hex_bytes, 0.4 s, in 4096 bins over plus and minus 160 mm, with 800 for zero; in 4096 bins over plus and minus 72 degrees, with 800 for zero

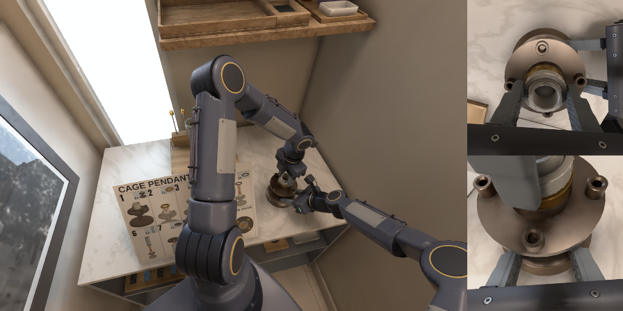R 219 774 436, -48 70 52, 73 0 68, 50. L 194 685 463, 0 100 0, 44 0 -90, 46. Base. Head 54 50. Camera 1541, 0 77 64, 100 0 0

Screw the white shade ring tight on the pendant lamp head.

7FC7FC7FE8008008008B58097FE8087FE8017AB71F800800800800800
